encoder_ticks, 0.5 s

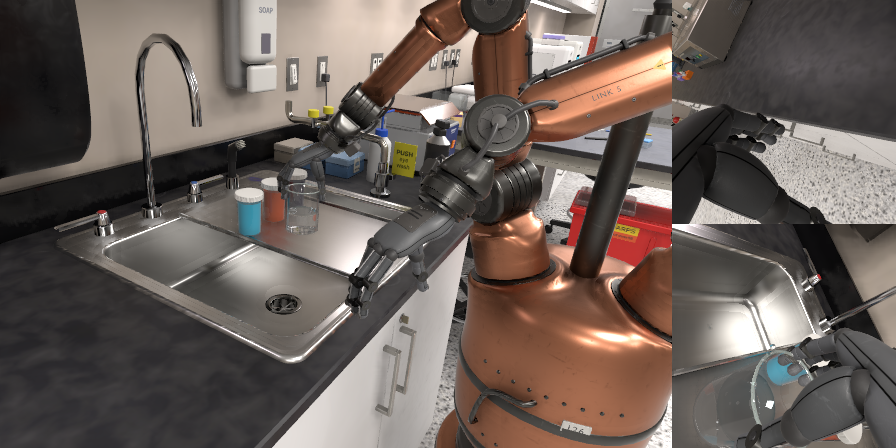R joints -60 19 -147 135 78 22 -91, 142 -538 1041, 1 0 -100, 49 -87 0, 67, tips 12 0 106, 18 79 106, 4 80 106, -11 78 103. L joints -39 40 10 92 -53 35 50, 452 -194 1090, 1 0 -100, -86 51 0, 81, tips 13 10 103, 18 -89 104, 3 -89 105, -11 -90 102. Torso joints 124. Camera 901 -12 1383, -79 -46 -40, -53 85 6
1361,2266,380,3580,2938,2299,1012,67,12,0,106,18,79,106,4,80,106,-11,78,103,1605,2506,2156,3097,1449,2449,2611,81,13,10,103,18,-89,104,3,-89,105,-11,-90,102,124

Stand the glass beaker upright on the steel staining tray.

1395,2222,421,3603,3091,2278,839,52,12,21,107,17,71,107,4,68,104,-10,74,103,1605,2506,2156,3098,1449,2449,2612,81,13,10,103,18,-89,104,3,-89,105,-11,-90,102,124
